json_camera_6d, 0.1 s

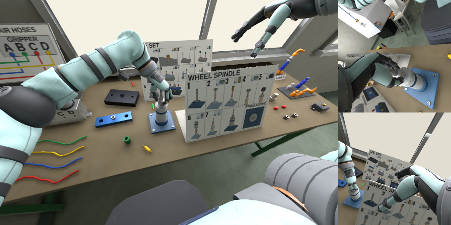R 190 -173 284, -51 56 66, -7 -79 62, 81, tips 13 -10 103, 18 89 104, 3 90 105. L -33 -50 458, -5 62 78, -94 -29 17, 21, tips 15 -22 104, 21 -56 106, 5 -56 105. Base. Head -19 44. Camera 492, 5 -62 -79
{"right": {"position": [0.190, -0.173, 0.284], "rotation": [-0.858, -0.270, -0.438, -0.067, -0.785, 0.616], "gripper": 0.081, "thumb": [0.013, -0.010, 0.103], "index": [0.018, 0.089, 0.104], "middle": [0.003, 0.090, 0.105]}, "left": {"position": [-0.033, -0.050, 0.458], "rotation": [-0.334, 0.729, -0.597, -0.942, -0.289, 0.173], "gripper": 0.021, "thumb": [0.015, -0.022, 0.104], "index": [0.021, -0.056, 0.106], "middle": [0.005, -0.056, 0.105]}, "base": [0.000, 0.000, 0.000], "head": [-0.329, 0.764]}

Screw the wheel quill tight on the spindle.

{"right": {"position": [0.190, -0.173, 0.283], "rotation": [-0.858, -0.269, -0.438, -0.068, -0.785, 0.615], "gripper": 0.081, "thumb": [0.013, -0.010, 0.103], "index": [0.018, 0.089, 0.104], "middle": [0.003, 0.090, 0.105]}, "left": {"position": [-0.032, -0.050, 0.458], "rotation": [-0.267, 0.747, -0.609, -0.962, -0.238, 0.131], "gripper": 0.024, "thumb": [0.015, -0.020, 0.104], "index": [0.021, -0.058, 0.106], "middle": [0.005, -0.058, 0.105]}, "base": [0.000, 0.000, 0.000], "head": [-0.329, 0.764]}
